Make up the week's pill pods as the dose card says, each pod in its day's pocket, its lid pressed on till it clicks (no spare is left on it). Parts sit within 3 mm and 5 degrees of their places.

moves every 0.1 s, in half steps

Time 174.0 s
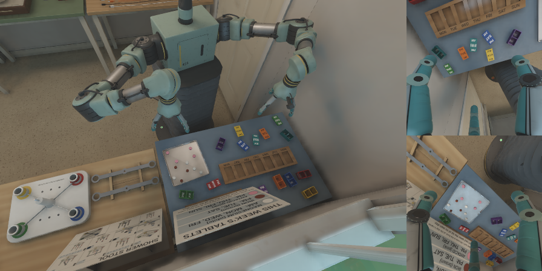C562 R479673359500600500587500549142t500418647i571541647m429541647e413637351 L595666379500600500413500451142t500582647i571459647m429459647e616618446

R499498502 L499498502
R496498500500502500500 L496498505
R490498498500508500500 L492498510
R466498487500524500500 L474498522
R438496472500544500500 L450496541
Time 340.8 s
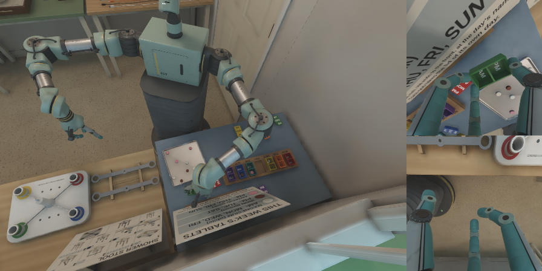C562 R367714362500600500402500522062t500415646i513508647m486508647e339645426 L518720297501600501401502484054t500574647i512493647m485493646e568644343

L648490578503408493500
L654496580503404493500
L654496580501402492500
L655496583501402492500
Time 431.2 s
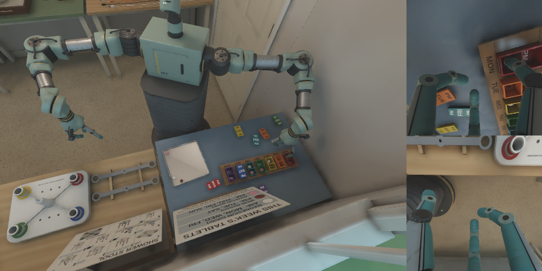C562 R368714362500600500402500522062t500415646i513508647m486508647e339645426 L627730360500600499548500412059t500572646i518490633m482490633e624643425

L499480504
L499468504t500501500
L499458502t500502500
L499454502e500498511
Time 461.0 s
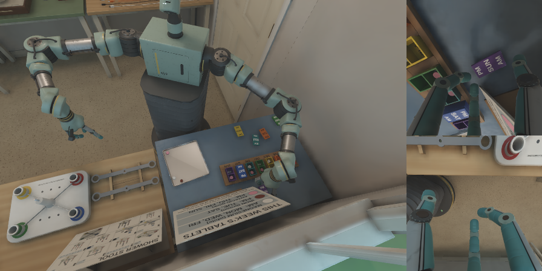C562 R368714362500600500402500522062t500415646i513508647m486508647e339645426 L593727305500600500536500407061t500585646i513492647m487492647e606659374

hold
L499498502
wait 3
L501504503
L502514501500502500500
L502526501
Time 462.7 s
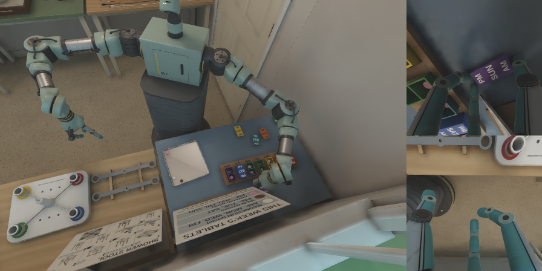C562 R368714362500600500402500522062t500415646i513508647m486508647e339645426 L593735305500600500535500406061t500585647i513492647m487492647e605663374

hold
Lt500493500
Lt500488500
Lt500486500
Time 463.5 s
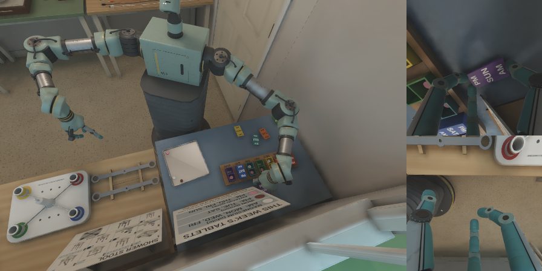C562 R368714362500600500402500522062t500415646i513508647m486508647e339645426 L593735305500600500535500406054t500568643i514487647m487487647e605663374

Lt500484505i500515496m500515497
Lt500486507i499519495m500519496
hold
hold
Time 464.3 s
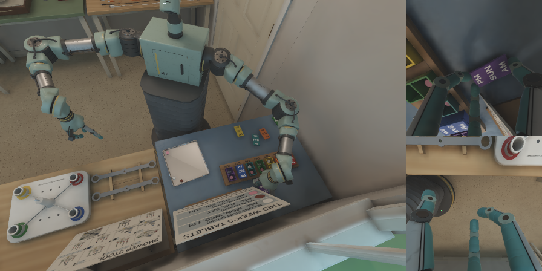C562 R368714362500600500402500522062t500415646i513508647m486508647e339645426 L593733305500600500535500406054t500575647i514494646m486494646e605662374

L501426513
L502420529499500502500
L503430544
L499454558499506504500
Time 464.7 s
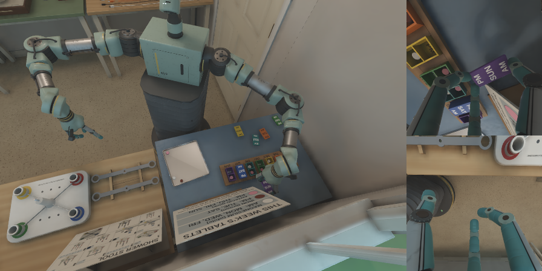C562 R368714362500600500402500522062t500415646i513508647m486508647e339645426 L593722309500600499535500406054t500575647i514494646m486494646e609657378

L496474567497518503500
L492490572497548503500
L486496572495578502500
L472498562495606502500
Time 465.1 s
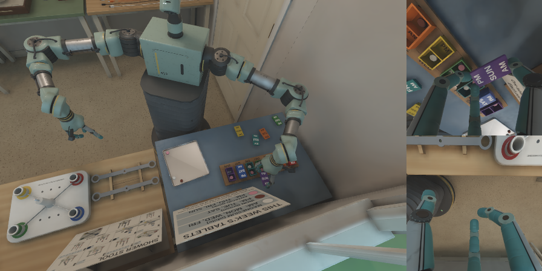C562 R368714362500600500402500522062t500415646i513508647m486508647e339645426 L592721319498600498515498401054t500575647i514494646m486494646e614654387

L457496550495624502500
L445496526494632500500
L438498504492636499500
L437498485490638498500
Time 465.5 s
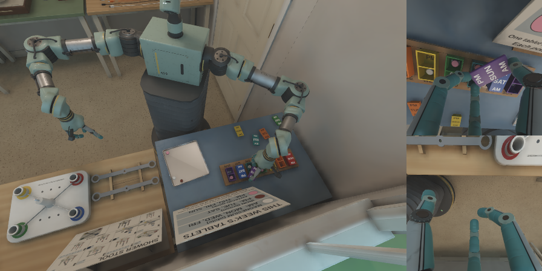C562 R368714362500600500402500522062t500415646i513508647m486508647e339645426 L584720324496600496440494420054t500575647i514494646m486494646e616653390

L437498474490640498500
L438496466490640498500
L441496463489640496500
L442496461489638496500e471502448
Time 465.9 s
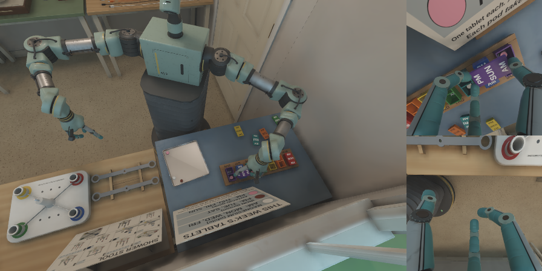C562 R368714362500600500402500522062t500415646i513508647m486508647e339645426 L574721318494600495401493485054t500575647i514494646m486494646e612655384

L441498463487638495500
L440496462485638494500
L438496466485640494500
L438496472485638494500
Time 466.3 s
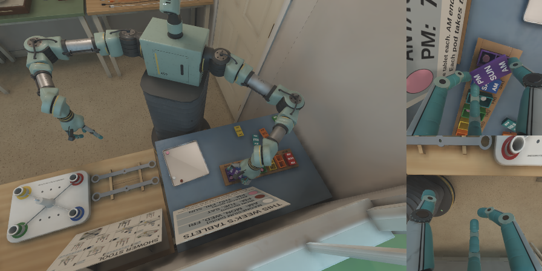C562 R368714362500600500402500522062t500415646i513508647m486508647e339646426 L566720312492599493413497549054t500575647i514494646m486494646e608655376

L441500480485632494500
L452504490487614495500
L464510499489590496500
L477510504493558497500
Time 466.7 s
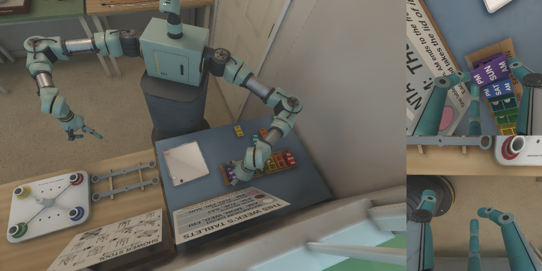C562 R368714362500600500402500522062t500415646i513508647m486508647e339646426 L557722310490599492466504594054t500575647i514494646m486494646e604656371

L488510504
L497506503498512499500
L499502502
hold
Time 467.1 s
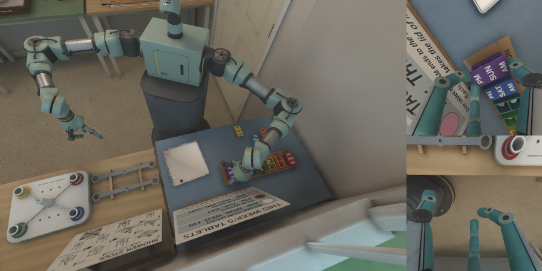C562 R368714362500600500402500522062t500415646i513508647m486508647e339646426 L556723310490599491474506597054t500575647i514494646m486494646e604656371

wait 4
L501498503
hold
hold
L504500501
L504504500503500499500
L504508500
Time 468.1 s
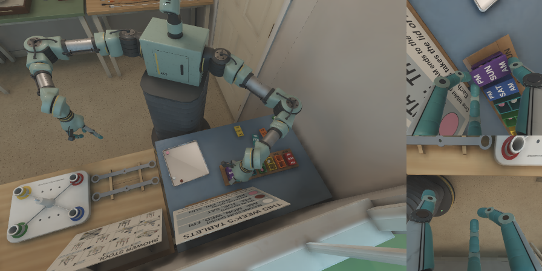C562 R368714362500600500402500522062t500415646i513508647m486508647e339646426 L556724310490599492474505597054t500575647i514494646m486494646e604656371

L502508501
L501508503
L501506503
L500504504
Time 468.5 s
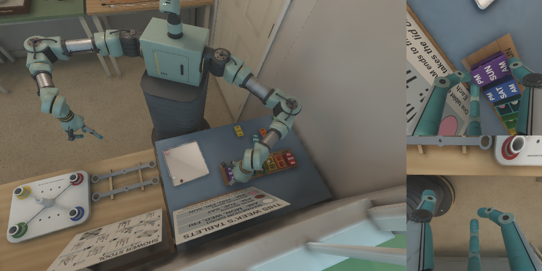C562 R368714362500600500402500522062t500415646i513508647m486508647e339646426 L557725310490599493475505597054t500575647i514494646m486494646e604657371

L502502505
L502502505501500498500
L501502503503500497500
L499504502507500492500
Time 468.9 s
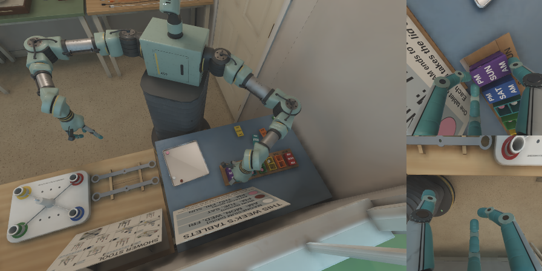C562 R368714362500600500402500522062t500415646i513508647m486508647e339646426 L557726310491599493474504597054t500575647i514494646m486494646e604657371

L496504499511500487500
L494504498512500485500
L496502499511500487500
hold
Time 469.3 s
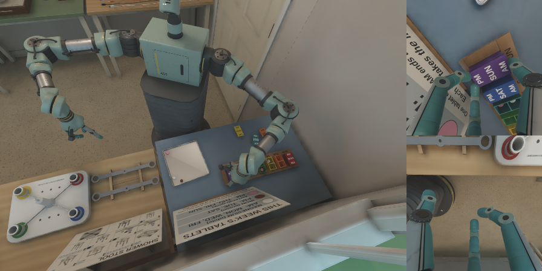C562 R368714362500600500402500522062t500415646i513508647m486508647e339646426 L556727310498600500475499597054t500575647i514494646m487494646e600657366

L500498500504500495500
hold
hold
hold
Lt500499501i499498501m500497501
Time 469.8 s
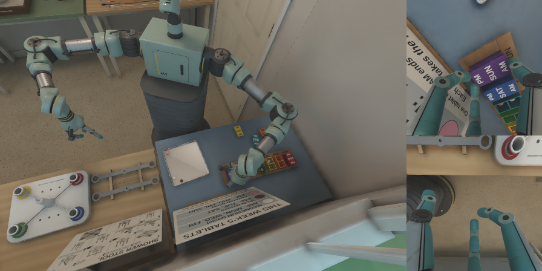C562 R368714362500600500402500522062t500415646i513508647m486508647e339646426 L556727310500600501475499597054t500575647i514494646m487494646e599657365

Lt500493505i499496502m500496501
Lt500486506i498495502m500495501
Lt500485506
L502498501498500499500t500491504i498500500m500499500
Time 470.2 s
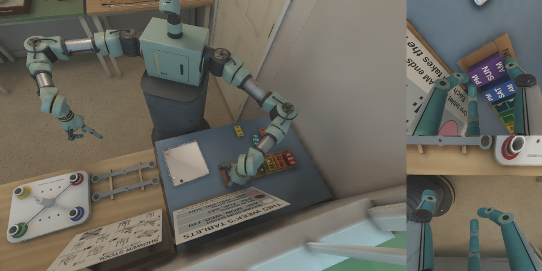C562 R368714362500600500402500522062t500415646i513508647m486508647e339646426 L556727310500600502475498597055t500571651i513488648m487488647e599657365

Lt500499502i499505498m500504499
Lt500510497i500510496m500509498
Lt500523490i501512495m500512497
Lt500528485i502512495m501512497
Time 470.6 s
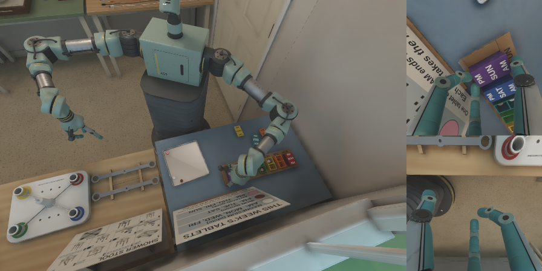C562 R368714362500600500402500522062t500415646i513508647m486508647e339646426 L556727309500600501474499597058t500582648i513495645m486495646e598657365

Lt500524485m501507498
Lt500502498i501502500m501501500
hold
Lt500485509i497487504m499486503
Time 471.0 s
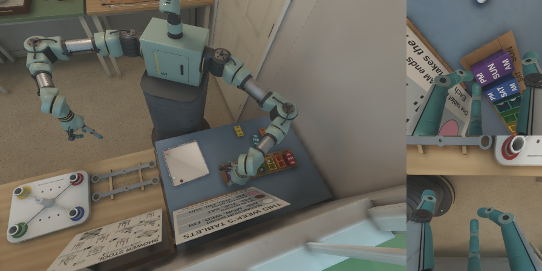C562 R368714362500600500402500522062t500415646i513508647m486508647e339646426 L556727310500600501474499597066t500596640i515498644m488498645e599657365

Li494484504m498481504
L500498500i495485503m498486503
L501498496t500495502i500499500m499500500
Li503507499m500508499
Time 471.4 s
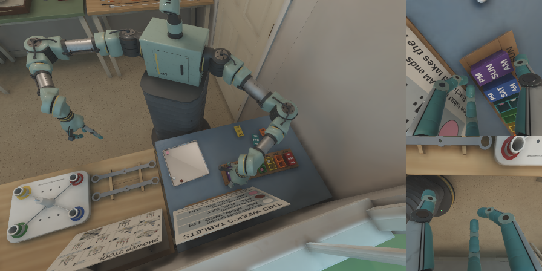C562 R368714362500600500402500522062t500415646i513508647m486508647e339646426 L557727309500600501474499597067t500586646i510485647m486485648e599657365

L501496496i503508499m500509499
Li502505499
L500496500i501502500
Lm501501499
L499496502
L501488503
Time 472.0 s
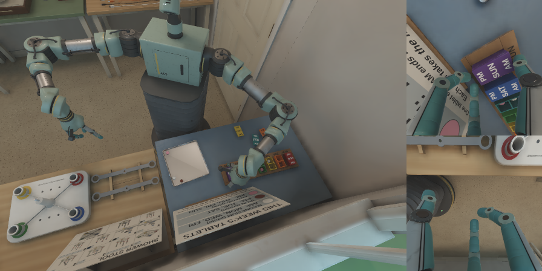C562 R368714362500600500402500522062t500415646i513508647m486508647e339646426 L557727309500600501474499597061t500585646i513492647m487492647e598657364

L501480503
L500476504
L498476512
L490482532
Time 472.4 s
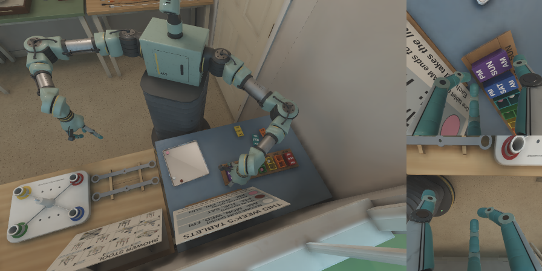C562 R368714362500600500402500522062t500415646i513508647m486508647e339646426 L557724309500600501474499597061t500585646i513492647m487493646e599655365

L484488552
L481496561498500499500
L484502560
L488506543
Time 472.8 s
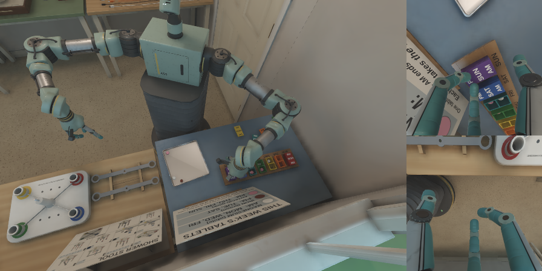C562 R368714362500600500402500522062t500415646i513508647m486508647e339646426 L554723316500600500474500597061t500585646i513492647m487493646e602655368

L493510525
L496516509
L500520504
L500520504
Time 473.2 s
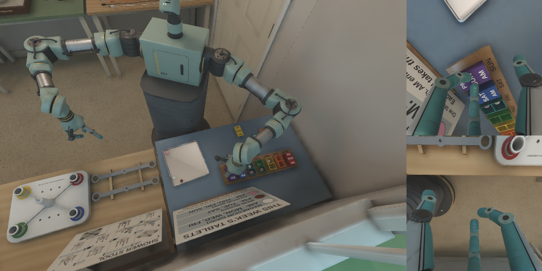C562 R368714362500600500402500522062t500415646i513508647m486508647e339646426 L553725320500600499474501597060t500585646i513492646m487493646e603656369

L502524505m499498501
Li502500501m500497502
L502518505i503499502m500497503
L502506505i504499503m501496503
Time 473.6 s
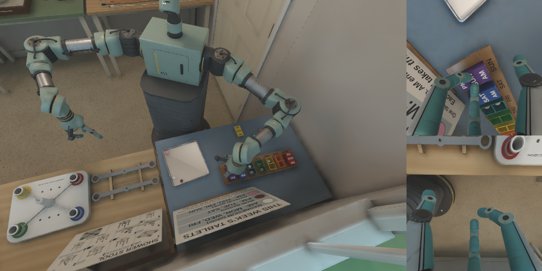C562 R367714362500600500402500522062t500415646i513508647m486508647e339646426 L553725320500600499474501597060t500585646i513493646m487493646e603656369

L502494505i505498504m501495503
L500482504i505498504m500494504
L501474503i500501500m499500500
L501474503i499501498m497502498
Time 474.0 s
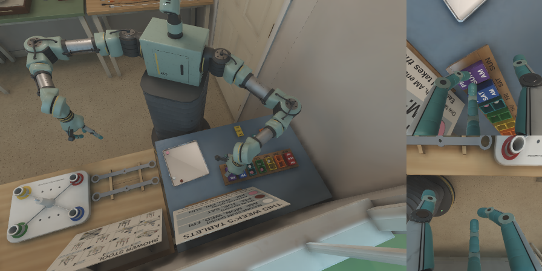C562 R368714362500600500402500522062t500415646i513508647m486508647e339646426 L553724320500600500474500597063t500585646i516491649m488489649e603655369

Lm499503497
Li499500499m499501499
hold
hold
L494498504
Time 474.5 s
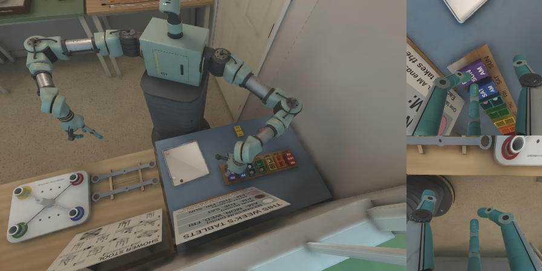C562 R368714362500600500402500522062t500415646i513508647m486508647e339646426 L553722320500600500475500597061t500585646i513493646m486492646e603654369

L485496507
L458496516
L428494526
L391492540
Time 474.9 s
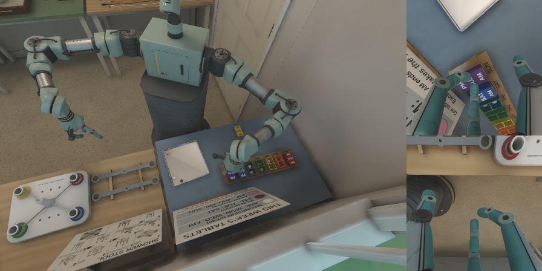C562 R368714362500600500402500522062t500415646i513508647m486508647e339646426 L550721321500600500474500597061t500585646i513492646m486492646e601655367

L363488550
L345486559
L338486560
L333486561
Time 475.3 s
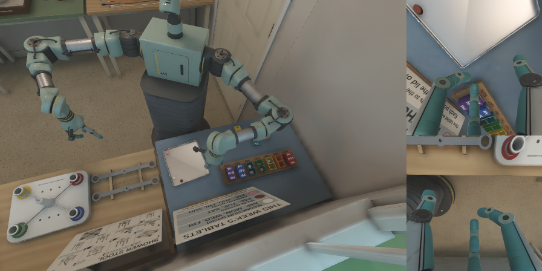C562 R368714362500600500402500522062t500415646i513508647m486508647e339646426 L525720330501600500475500597061t500585646i513492646m486493646e589656356

L333486563
L333486563
L335488563
L335488563
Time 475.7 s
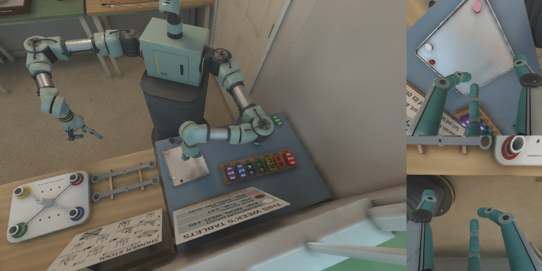C562 R368714362500600500402500522062t500415646i513508647m486508647e339646426 L498718339501600500474500597061t500585646i513492646m486493646e567658343

L333488563e327520455
L333486561
L335486563
L335486561
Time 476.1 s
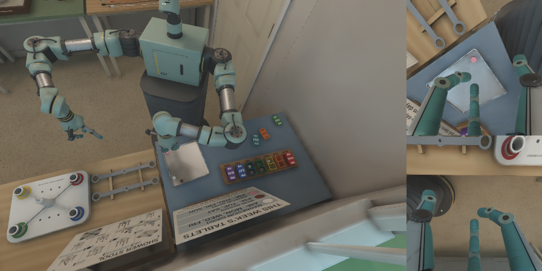C562 R367714362500600500402500522062t500415646i513508647m486508647e339646426 L471717348501600500474500597061t500585646i513492646m486493646e540660337

L340488559
L359488555e352504516
L382490547
L419492533
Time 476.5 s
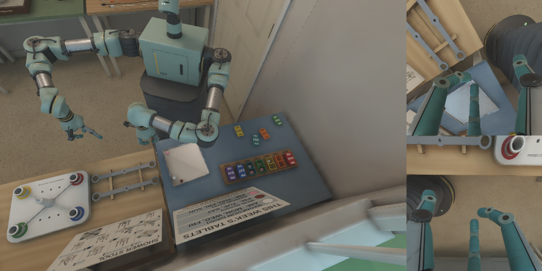C562 R367715362500600500402500522062t500415646i513508647m486508647e339646426 L447715356501600500474500597061t500585646i513492646m486493646e514660338

L452494520
L479496509
hold
L499498502499500502500
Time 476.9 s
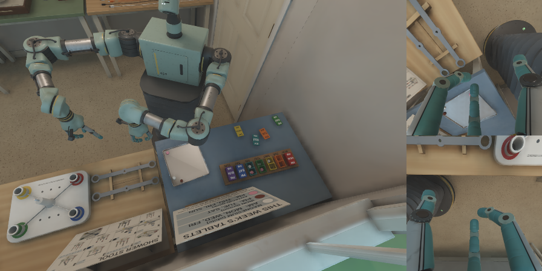C562 R367714362500600500402500522062t500415646i513508647m486508647e339646426 L440715359501600500474500597061t500585646i513492646m486493646e508660340

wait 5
L504498501
hold
hold
L504498501 B500500501
B500500505
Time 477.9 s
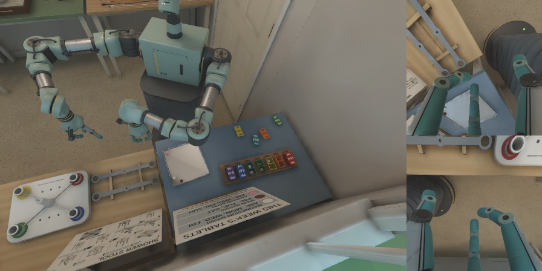C562 R368714362500600500402500521062t500415646i513508647m486508647e339646426 L440715358500600500474500597061t500585646i513492646m486493646e508660340

B500501512
B500501519
B499501524
L504496501 B499501530
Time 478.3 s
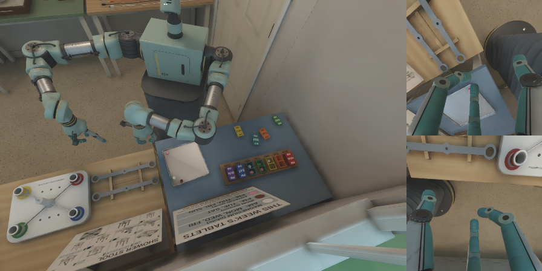C562 R373714355500600500401500516062t500415646i513508647m486508647e341646419 L446715356500600500469500595061t500585646i513492646m486493646e514660341

B499502536
B499502542
B499502548
B499502553
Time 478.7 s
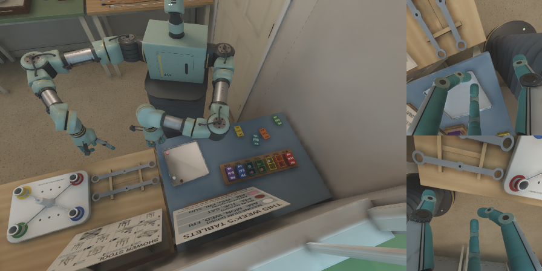C562 R387714343500600500400500503062t500415646i513508647m486508647e346646402 L460715353500600500457500590061t500585646i513492646m486493646e527660346

B499503558
B499503563
B499503567
B499503571
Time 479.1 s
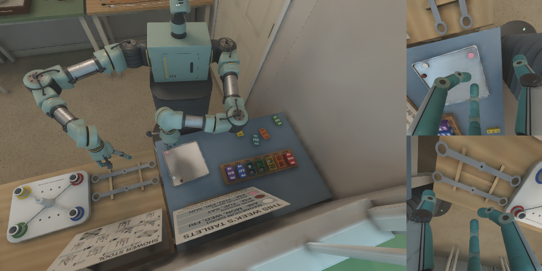C562 R407714329500600500401500487062t500415646i513508647m486508647e358646379 L477715351500600500443500582061t500585646i513492646m486493646e547660356

B498504574
B498504578
B498504581
B498503583
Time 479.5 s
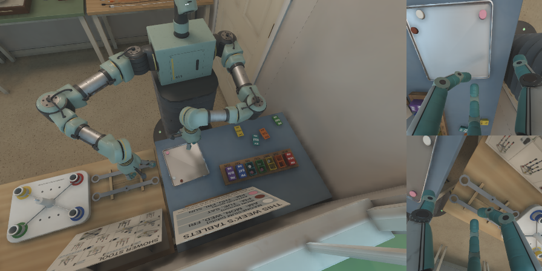C562 R442714314500600500408500462062t500415646i513508647m486508647e379645353 L504715353500600500424500565061t500585646i513492646m486493646e568660374

B498504584
B498504586
B498504588
B498504589
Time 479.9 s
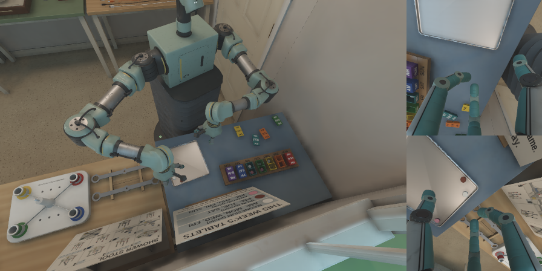C562 R479714309500600500420500440062t500415646i513508647m486508647e408646331 L529715362500600500410500543061t500585646i513492646m486493646e585660398

B499504588
B498504587
B498504587
B498504586
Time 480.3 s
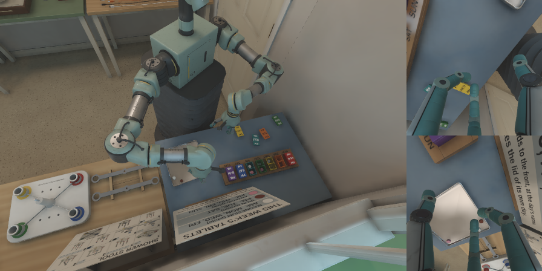C562 R517714314500600500438500421062t500415646i513508647m486508647e442646317 L552715378500600500402500519061t500585646i513492646m486493646e597660427

B498504584
B498504582
B498503580
B499503577
